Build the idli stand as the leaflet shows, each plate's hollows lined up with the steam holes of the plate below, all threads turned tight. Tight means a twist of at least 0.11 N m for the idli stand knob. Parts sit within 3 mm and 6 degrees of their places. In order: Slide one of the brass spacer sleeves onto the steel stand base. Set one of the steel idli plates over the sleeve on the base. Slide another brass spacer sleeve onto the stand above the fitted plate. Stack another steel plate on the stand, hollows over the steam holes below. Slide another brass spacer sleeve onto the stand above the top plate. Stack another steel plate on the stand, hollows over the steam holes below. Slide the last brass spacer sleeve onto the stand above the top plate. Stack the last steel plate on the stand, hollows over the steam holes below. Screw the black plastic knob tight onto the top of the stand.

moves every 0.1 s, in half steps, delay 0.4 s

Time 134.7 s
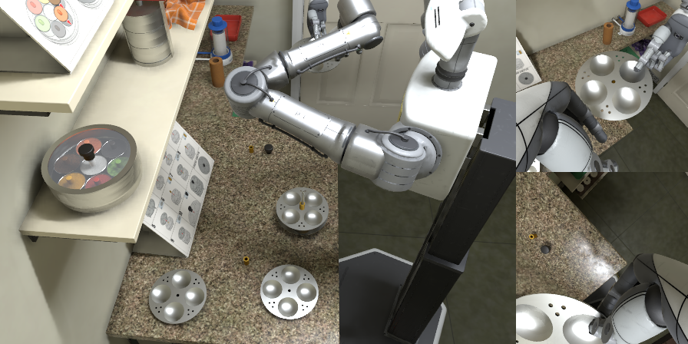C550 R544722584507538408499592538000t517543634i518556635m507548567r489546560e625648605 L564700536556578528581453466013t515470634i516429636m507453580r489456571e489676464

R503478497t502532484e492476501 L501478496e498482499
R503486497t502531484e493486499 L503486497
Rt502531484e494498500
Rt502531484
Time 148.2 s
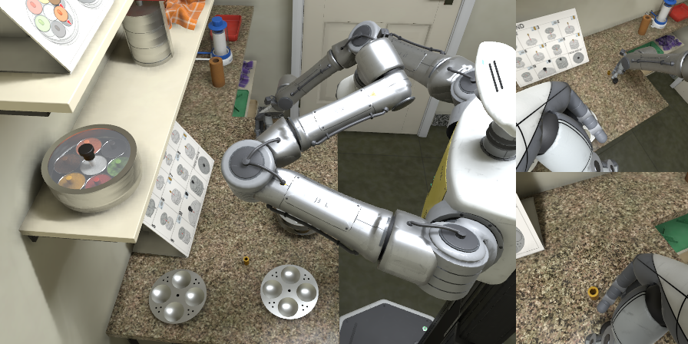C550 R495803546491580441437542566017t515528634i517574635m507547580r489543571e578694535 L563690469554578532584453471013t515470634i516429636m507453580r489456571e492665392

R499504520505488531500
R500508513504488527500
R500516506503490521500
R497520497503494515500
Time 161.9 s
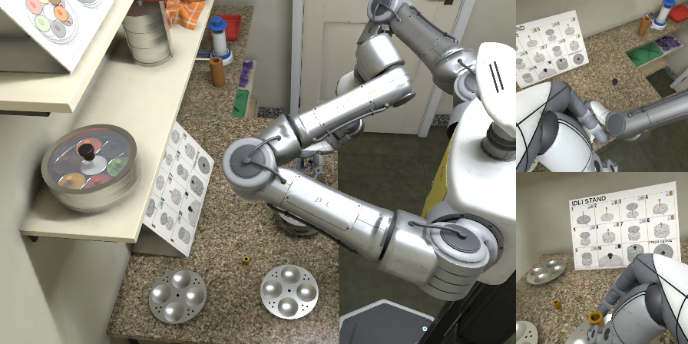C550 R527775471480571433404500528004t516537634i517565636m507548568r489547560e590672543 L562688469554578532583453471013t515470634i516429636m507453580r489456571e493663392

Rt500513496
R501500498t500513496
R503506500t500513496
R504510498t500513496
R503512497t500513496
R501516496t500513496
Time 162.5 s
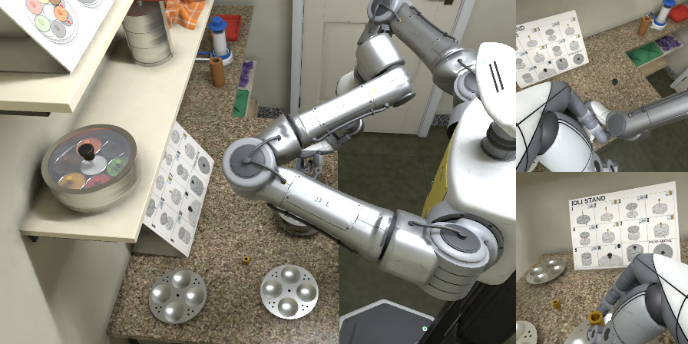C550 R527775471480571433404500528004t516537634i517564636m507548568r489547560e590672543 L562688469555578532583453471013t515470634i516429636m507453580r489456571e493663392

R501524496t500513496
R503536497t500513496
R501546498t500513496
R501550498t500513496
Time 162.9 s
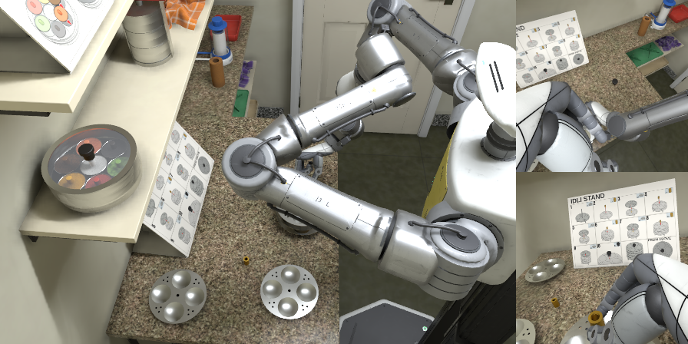C550 R527777471480571433404500528004t516537634i517564636m507548568r489547560e590674543 L562688469554578532583453471013t515470634i516429636m507453580r489456571e493663392

R501548498t500513496
R501542498t500513496
R503532497t500513496
R503520497t500513496
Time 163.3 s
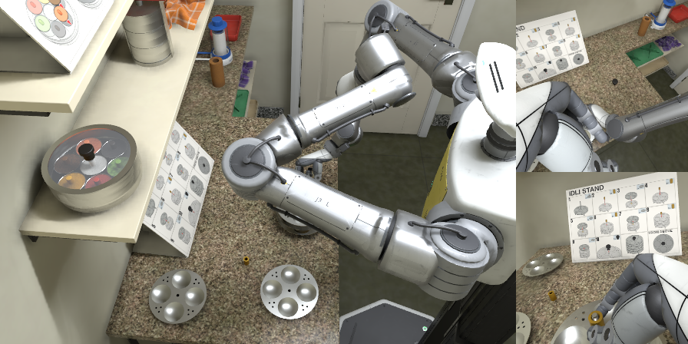C550 R527786471481571432404500528004t516537634i517564636m507548568r489547560e589681542 L562688469554578532584453471013t515470634i516429636m507453580r489456571e493663392

Rt500513496
Rt500513496
Rt500513496
Rt500513496
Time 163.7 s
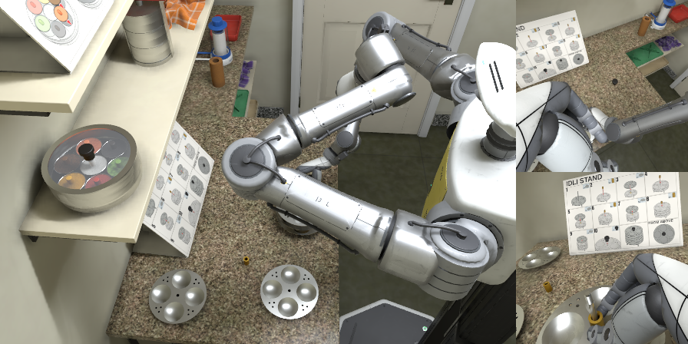C550 R527794471481571432404500528004t516537634i517564636m507548568r489547560e589689541 L562688469554578532583453471013t515470634i516429636m507453580r489456571e493663392

Rt500506498i501493498 Lt500497500i500505500
Rt500501500i500499500 Lt501496500
Rt500499500i500501500
Li501504499
Rt500499500i500501500 Lt500494498i501508497m500500498r500500498
Lt500499500i500499500m499500500r500501500
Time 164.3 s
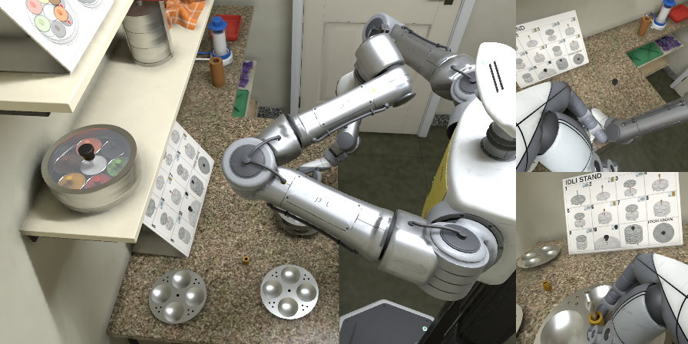C550 R527795471480571433404500528004t516536634i517565636m507548568r489547560e589690541 L562688469555578532583453471012t515469634i516430636m507453580r489456571e493663392

Rt499495500i499505500m500500501 Li499497501r500500501
Rm500501504r500498505 Lm500500501
Rt500497500m500500505r500497507
Rm500497506r500497507
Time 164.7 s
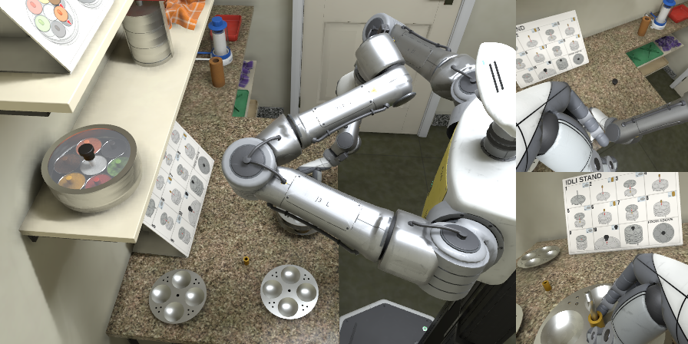C550 R527795471480571433404500528007t516535634i517566636m507548568r489547560e589690541 L562688469555578532583453471006t516466634i517435635m507453580r489456571e493663392

Rm500498507r500499506
hold
Rm500501504e490496497
Rr500500501e474488491
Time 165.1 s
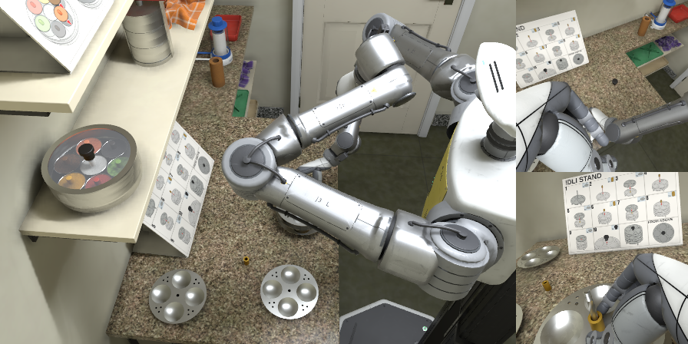C550 R527795471480571433404500528013t515530634i516571636m507549571r489545563e589690541 L562688469555578532583453471006t516465634i517434636m507453580r489456572e493663392

Rm500500502e459484484
R498498496e451480480
R492496504e459476484 L501494496
R479492519e478478492 L501488496
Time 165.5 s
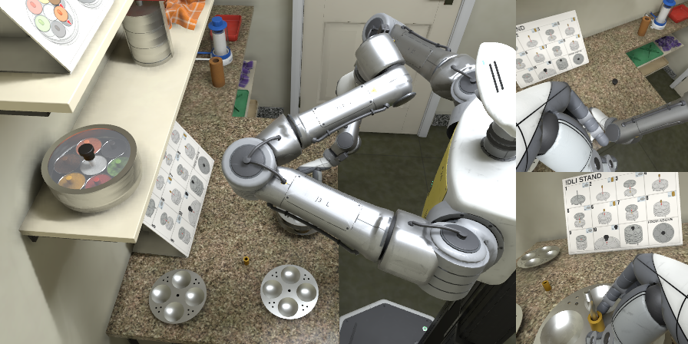C550 R527795471480571433404500528013t515530634i516572636m507547578r489543571e588690541 L562688469554578532583453471006t516465634i517434636m507453580r489456572e493663392

R464490530498498499500e496486499 L495484496
R451486540497498497500e503488503 L490484494
R434484541495498493500e496488499 L475490489498500499500
R415484538491496489500 L452502483
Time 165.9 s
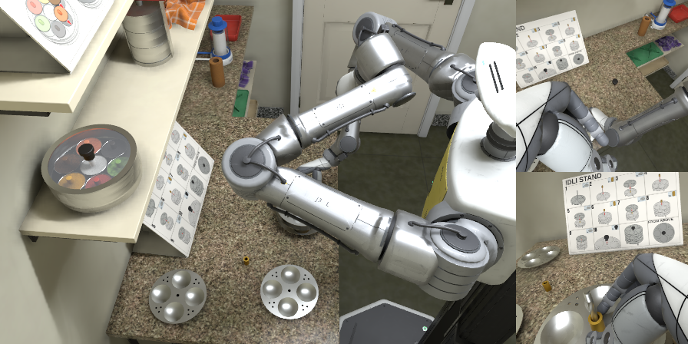C550 R526795472480571432404500528013t515530634i516572636m507546580r489543571e580686538 L562687469555578532583453471006t516465634i517434636m507453580r489456572e493663392

R406484525489496485500 L430518475498500496500
R409488512486496483500 L418536467497500495500
R419492494486496483500 L413550463495498496500
R431496486489498483500 L416556463495494496500
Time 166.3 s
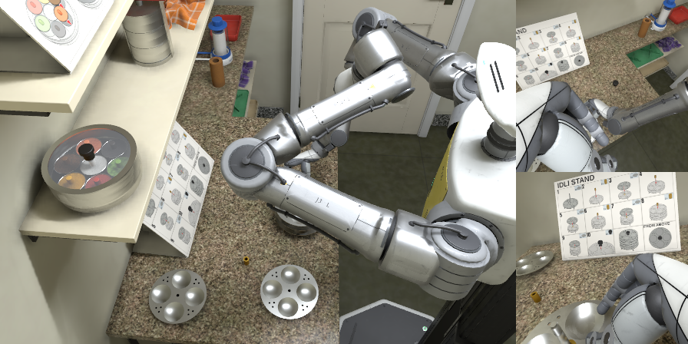C550 R517793480483570430404503526013t515530634i516572636m507546580r489543571e580682538 L560685469555578531583453471006t516465634i517434636m507453580r489456572e492662389

R443496481490500484500e529610485 L420558464495494496500
R450494476490500484500e501584474 L422560463497492497500
R453494468492500485500e472550468 L420564458497490497500
R454494458493500486500e453526466 L420566456495490496500
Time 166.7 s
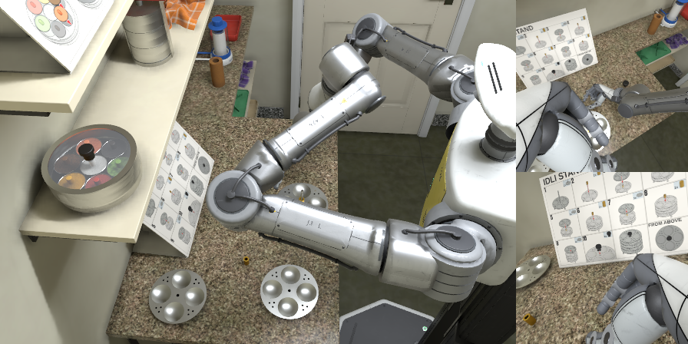C550 R498790482494564423404517521013t515530634i516572636m507546580r489543571e582691538 L543692463557577530582450473006t516465634i517434636m507453580r489456572e485671376

R458494457493502486500e450514466 L421566454497490495500
R461494456493502486500e449508465 L425566455497488495500
R465494458495502488500 L428566455495486496500
R467494456496502489500 L431564455497484497500
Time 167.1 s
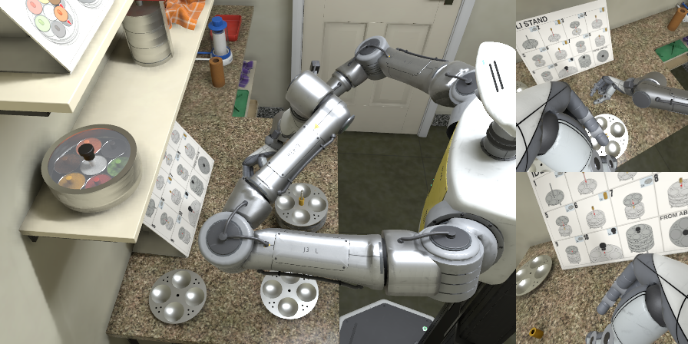C550 R487790478503558419407530519013t515530634i516572636m507546580r489543571e583707534 L527704456558576531582446479006t516465634i517434636m507453580r489456572e482682359

R469494456498502490500 L431566455498484496500
R470494451498502490500 L431568452497482495500
R472492450498502490500 L430568449497482495500
R473492451499504492500 L433568449497480495500
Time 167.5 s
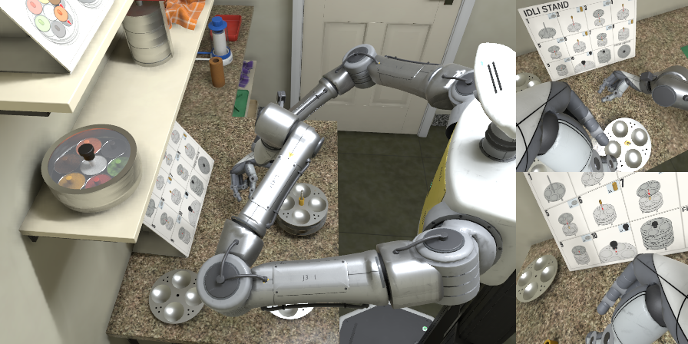C550 R479789469508553416410540518013t515530634i516572636m507546580r489543571e573708527 L510718447558574533581442487006t516465634i517434636m507453580r489456572e482692344

R475490452499504492500e451486462 L436568449498480496500
R476492451502504491500e453484460 L436568449498478496500
R474490450501504493500e458488460 L437570447500478494500
R477492449502504494500e461490459 L437570444498476493500
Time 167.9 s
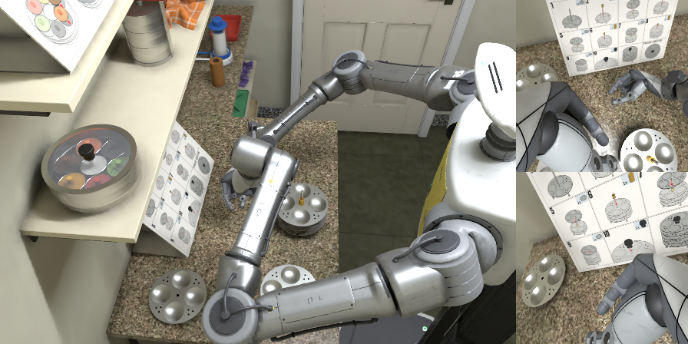C550 R472788460511551414414548518013t515530634i516572636m507546580r489543571e564708521 L495733438557572539579439498006t516465634i517434636m507453580r489456572e485699330

R479490451502506494500 L441568442498474493500
R480492449504506495500 L441568442500472494500
R481492448504506495500 L443568441500472494500
R483492449505506497500 L444568439500472494500
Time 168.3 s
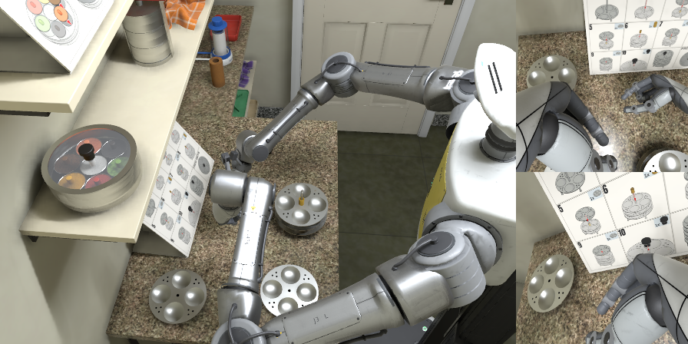C550 R467787451511550414417552520013t515530634i516572636m507546580r489543571e556704514 L483745429554571545576436508006t516465634i517434636m507453580r489456572e489706318

R483492449505506497500 L447568439500470494500
R483492449507506498500 L447568439501468496500
R484494450508506499500e460470442 L446566436501466496500
R484496450508506499500e462466436 L448566435502466494500
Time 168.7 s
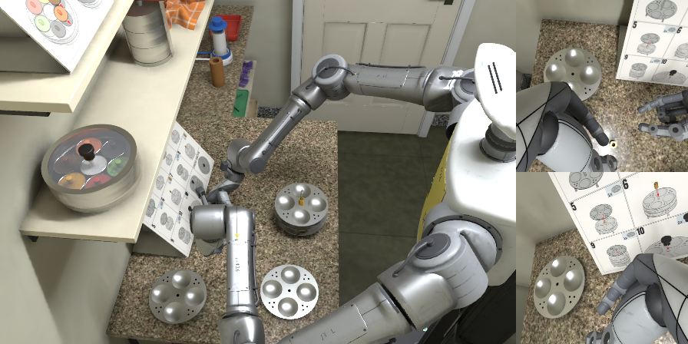C550 R462786441510551415420555524013t515530634i516572636m507546580r489543571e548700506 L469760418549568554570432522006t516465634i517434636m507453580r489456572e494711310

R486500452510508501500e465476436 L451566435502466494500
R486502452511508499500e477494444 L452566433502464494500
R488508453513508500500e486518454 L453564434502462494500
R488512456512510502500e489530457 L452562436504462495500
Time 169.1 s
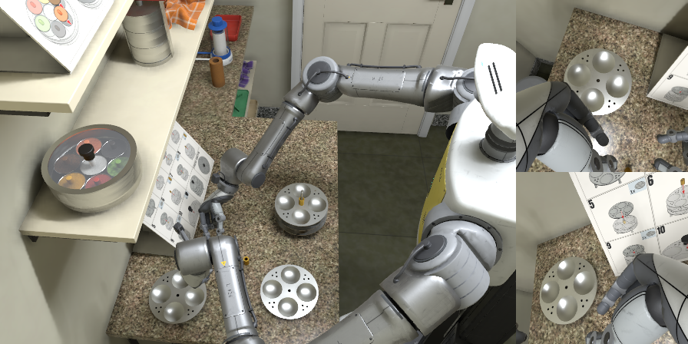C550 R457785430508554417423556529013t515530634i516572636m507546580r489543571e540694496 L457774405540566564560429536006t516465634i517434636m507453580r489456572e499716303

R490526460513510503500e490536450 L452562436503462497500
R488538461514508502500e492542438 L451558435503462497500
R489554470513508500500e496554431 L451550443503466497500
R490566478510508501500e503562429 L457542455503472497500
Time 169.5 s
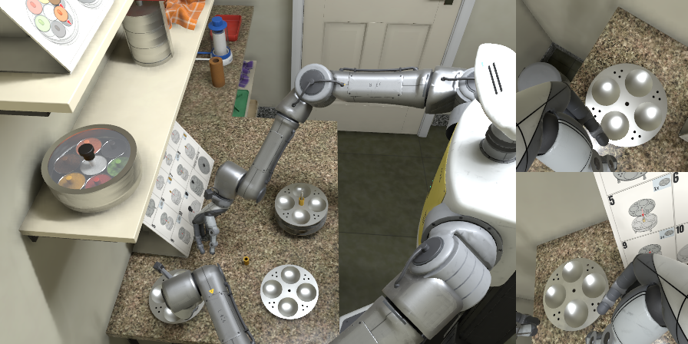C550 R453786420505560421425554537013t515530634i516572636m507546580r489543571e535691485 L445789391526562574546425548006t516465634i517434636m507453580r489456572e504721300

R493568489509506502500e507562433 L461526472503482500500
R497560497 L472516487500490500500
R500540503 L483504496499496502500
R505518504 L496500499
